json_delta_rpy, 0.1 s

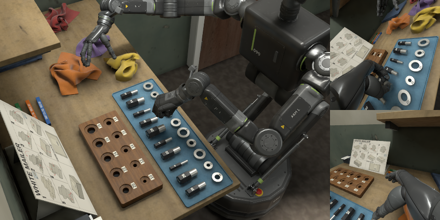R 583 -402 172, 15 60 -79, 99 -5 15, 96, tips 15 -12 123, 21 106 124, 4 106 125, -13 107 122, -28 104 102. L 492 -91 81, 2 -1 -100, -76 65 -2, 9, tips 15 -35 123, 24 -59 125, 6 -58 124, -10 -40 65, -21 -39 59. Base. Camera 1081 660 1227, -40 -51 -76, -81 59 3

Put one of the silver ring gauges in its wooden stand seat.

{"left": {"position": {"x": -0.2, "y": -0.4, "z": 0.1}, "grip": 0.06, "thumb": {"thumb_x": -0.3, "thumb_y": -0.9, "thumb_z": 0.5}, "index": {"index_x": -0.2, "index_y": 1.4, "index_z": 0.1}, "middle": {"middle_x": 0.0, "middle_y": 1.8, "middle_z": -0.1}}}
